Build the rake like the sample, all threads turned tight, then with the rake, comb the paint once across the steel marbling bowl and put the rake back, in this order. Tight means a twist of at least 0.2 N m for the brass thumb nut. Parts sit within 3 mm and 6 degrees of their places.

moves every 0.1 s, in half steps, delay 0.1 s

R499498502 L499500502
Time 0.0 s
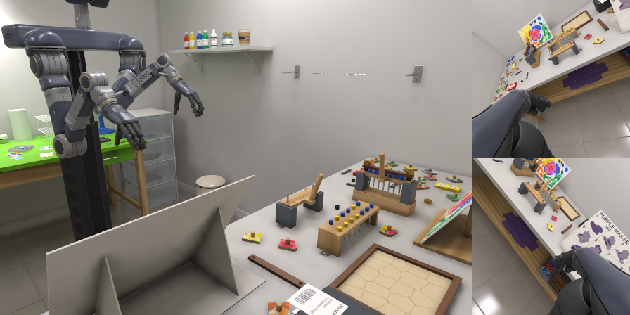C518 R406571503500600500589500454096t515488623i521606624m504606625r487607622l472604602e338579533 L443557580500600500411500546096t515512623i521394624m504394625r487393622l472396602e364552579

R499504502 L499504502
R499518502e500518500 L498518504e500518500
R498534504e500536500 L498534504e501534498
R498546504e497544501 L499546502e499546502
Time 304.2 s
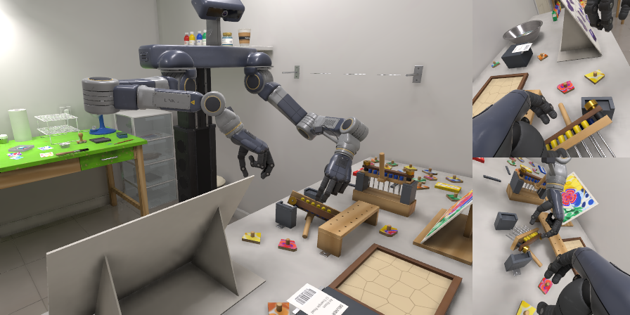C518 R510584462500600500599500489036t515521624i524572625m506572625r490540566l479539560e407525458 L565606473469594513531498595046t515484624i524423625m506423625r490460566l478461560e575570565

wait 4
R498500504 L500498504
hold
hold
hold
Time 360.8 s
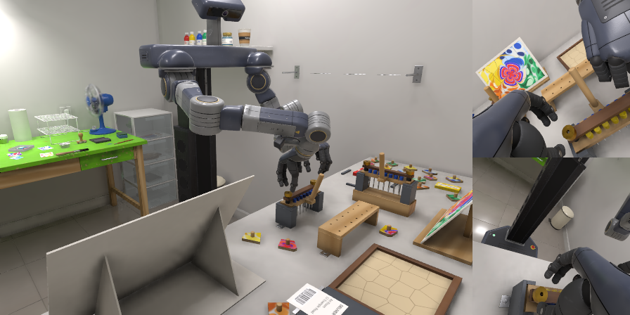C518 R538599475500600500464500593036t515521624i524572625m506572625r490540566l479539560e477539454 L567596504502599490428509569035t515478624i523428625m506428625r490460566l479461560e557591590

L496498494514470504500
L496498494512474503500e525478450
L494504493508480501500
L493512490504488502500
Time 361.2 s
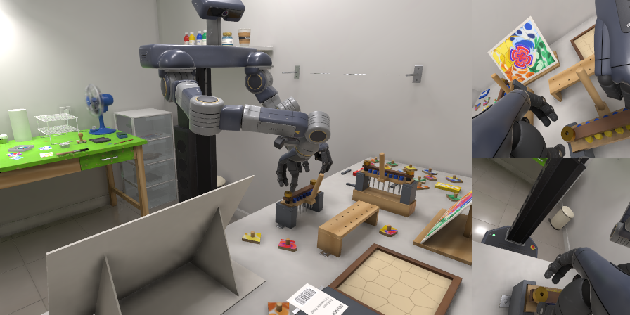C518 R538599475500600500464500593036t515521624i524572625m506572625r490540566l479539560e477539454 L566597502501600499414501551035t515478624i523428625m506428625r490460566l479461560e562587580

L494516489502494501500
L497512492
hold
hold
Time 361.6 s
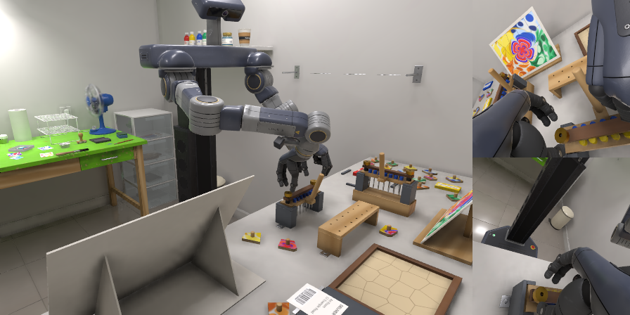C518 R538599475500600500464500593036t515521624i524572625m506572625r490540566l479539560e476539454 L565599500500600500413500549035t515478624i523428625m506428625r490460566l479461560e561587578

hold
R499508502t500503500i499498500m500498500 L499508502t500498500m500501500
R499518502t500507499i499496499m500496499r500501498l500501498 L499518502t501493499i500502500m500503499r500500499l500500499
R499520502t500502500i500498500m500499500r500501500l500501500 L499518502t500498500i500499500m500501500r500501500l501500500
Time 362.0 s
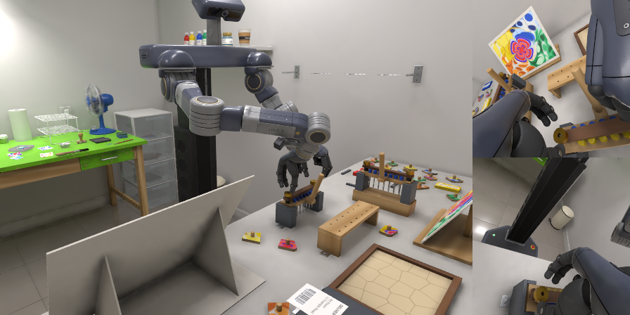C518 R538601475500600500464500593031t515524624i523570625m506570625r490540566l479539559e477540454 L565601500500600500413500549033t515476624i523428625m506429625r490460566l479461559e560588579

R500516500t500499500i500501500l500500501 L499516502t500494499i500503500m500503499r500500499l500500499
R499512502r500500501 L499514502t500503501i500501501m500499501r500500501l500500501
R499512502i500501500 L499512502
hold
